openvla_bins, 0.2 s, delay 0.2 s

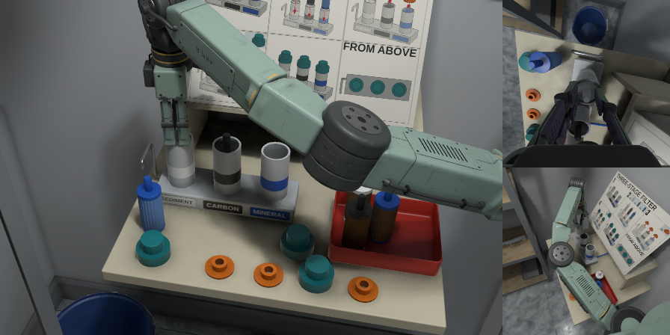R -133 -68 1058, -1 76 65, 0 -65 76, 29. Base. Camera 791, 1 -76 -65

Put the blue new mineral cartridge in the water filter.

128 116 116 128 127 127 61 128 128 128
